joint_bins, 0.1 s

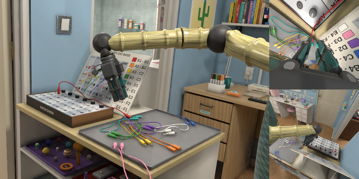R joints 103 20 73 72 113 104 -159, 820 -68 922, -34 -19 -92, 48 -88 1, 22. Torso joints 542. Base. Camera -20 678 1217, 69 -68 -23, -69 -72 8

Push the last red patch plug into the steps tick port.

127 130 127 133 128 127 128 50 128 128 128 128
